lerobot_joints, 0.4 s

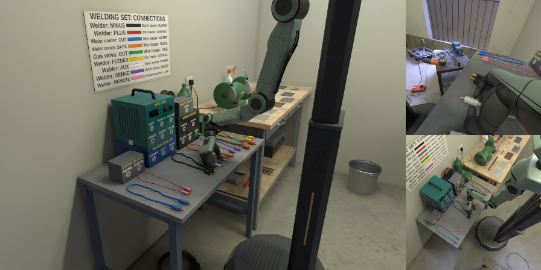R joints 13 8 61 34 -98 -93, 359 42 798, -44 4 -90, 10 100 0, 14, tips 23 33 129, 23 80 130, 8 52 90, -13 49 79. Torso joints 836. Base. Camera -163 1213 1480, 43 -83 -37, -89 -46 0
{"j1.pos": 13.4, "j2.pos": 7.6, "j3.pos": 61.4, "j4.pos": 33.7, "j5.pos": -98.3, "j6.pos": -93.0, "grip.pos": 12, "thumb_x.pos": 22.7, "thumb_y.pos": 33.2, "thumb_z.pos": 128.5, "index_x.pos": 23.3, "index_y.pos": 79.8, "index_z.pos": 130.5, "middle_x.pos": 7.9, "middle_y.pos": 52.4, "middle_z.pos": 90.0, "ring_x.pos": -13.2, "ring_y.pos": 48.7, "ring_z.pos": 79.4, "t1.pos": 836.0, "forward.pos": 0.0, "left.pos": 0.0, "turn_left.pos": 0.0}

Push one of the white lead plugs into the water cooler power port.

{"j1.pos": 13.5, "j2.pos": 7.7, "j3.pos": 61.3, "j4.pos": 33.7, "j5.pos": -98.3, "j6.pos": -93.0, "grip.pos": 5, "thumb_x.pos": 21.7, "thumb_y.pos": 37.2, "thumb_z.pos": 128.5, "index_x.pos": 24.4, "index_y.pos": 72.6, "index_z.pos": 130.6, "middle_x.pos": 8.1, "middle_y.pos": 52.5, "middle_z.pos": 89.7, "ring_x.pos": -13.2, "ring_y.pos": 48.7, "ring_z.pos": 79.5, "t1.pos": 836.0, "forward.pos": 0.1, "left.pos": 0.0, "turn_left.pos": 0.0}
